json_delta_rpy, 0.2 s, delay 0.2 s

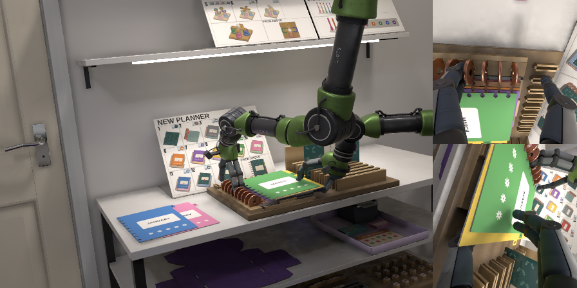R 409 154 840, 69 47 -55, 45 32 84, 27, tips 0 -23 146, 12 21 147, -12 21 146. L 570 345 837, 4 -1 -100, 100 -8 4, 126, tips 0 72 145, 12 -72 147, -12 -72 147. Base. Camera -796 1016 1295, 89 -41 -21, -43 -90 -8

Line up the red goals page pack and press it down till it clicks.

{"right": {"position": {"x": 0.0, "y": -2.1, "z": -2.3}, "grip": 0.06}, "left": {"position": {"x": -0.1, "y": 0.3, "z": -0.1}}}
